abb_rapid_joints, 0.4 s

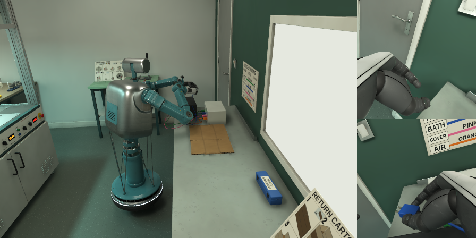R joints 57 29 -38 129 4 -99 119, 597 -161 205, 70 48 -53, 57 -82 0, 10, tips 18 30 125, 15 64 126, 7 46 62. L joints 87 13 -66 68 40 -42 99, 743 -40 184, 27 -80 -53, -95 -32 0, 13, tips 15 -27 125, 15 -66 125, 6 -44 74. Torso joints 204. Base. Camera -863 -1720 867, 58 71 -39, 76 -65 -5
T_ROB_R: MoveAbsJ [56.9,29.4,-37.8,128.9,3.9,-98.9,118.6], vmax, fine, tool0;
T_ROB_R: g_MoveTo 10.0;
T_ROB_R: Set_thumb [18.3,29.6,124.6];
T_ROB_R: Set_index [15.0,63.7,125.7];
T_ROB_R: Set_middle [6.7,45.6,61.6];
T_ROB_L: MoveAbsJ [86.6,12.9,-65.9,68.3,39.6,-42.1,99.4], vmax, fine, tool0;
T_ROB_L: g_MoveTo 12.6;
T_ROB_L: Set_thumb [15.1,-27.2,124.5];
T_ROB_L: Set_index [15.4,-65.9,124.9];
T_ROB_L: Set_middle [6.1,-43.7,74.2];
Set_torso [203.7];
Set_base [0.0,0.0,0.0];

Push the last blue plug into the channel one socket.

T_ROB_R: MoveAbsJ [56.9,29.4,-37.8,129.0,3.9,-99.0,118.6], vmax, fine, tool0;
T_ROB_R: g_MoveTo 0.0;
T_ROB_R: Set_thumb [18.7,47.2,119.4];
T_ROB_R: Set_index [17.2,47.3,120.6];
T_ROB_R: Set_middle [6.7,45.4,61.8];
T_ROB_L: MoveAbsJ [86.6,13.0,-65.9,68.5,39.6,-42.2,99.4], vmax, fine, tool0;
T_ROB_L: g_MoveTo 13.0;
T_ROB_L: Set_thumb [15.4,-26.9,124.4];
T_ROB_L: Set_index [15.2,-66.3,124.9];
T_ROB_L: Set_middle [5.9,-43.5,73.6];
Set_base [-0.9,12.1,-1.0];
